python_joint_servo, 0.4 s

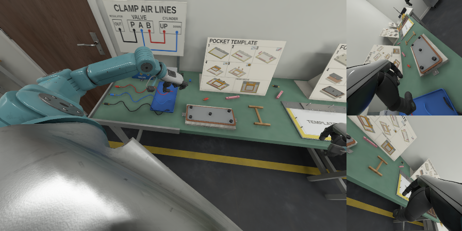R joints 80 55 -80 110 42 -69 47, 556 -269 154, 12 -19 -97, 98 18 9, 29, tips 15 16 125, 16 77 126, 6 44 74. L joints 28 68 -25 121 60 -59 -4, 469 316 134, 20 16 -97, -76 65 -5, 28, tips 16 -17 106, 16 -77 107, 6 -44 74. Torso joints 339. Base. Head 38 54. Camera 115 45 535, 46 36 -81, 62 -78 0
right.servo_j([1.396, 0.968, -1.392, 1.922, 0.732, -1.198, 0.828])
right.gripper.move(0.029)
right.move_thumb(0.015, 0.016, 0.125)
right.move_index(0.016, 0.077, 0.126)
right.move_middle(0.006, 0.044, 0.074)
left.servo_j([0.489, 1.184, -0.428, 2.115, 1.052, -1.033, -0.076])
left.gripper.move(0.028)
left.move_thumb(0.016, -0.017, 0.106)
left.move_index(0.016, -0.077, 0.107)
left.move_middle(0.006, -0.044, 0.074)
torso.move(0.339)
base.move(0.000, 0.000, 0.000)
head.move(0.669, 0.943)

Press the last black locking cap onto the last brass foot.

finish()
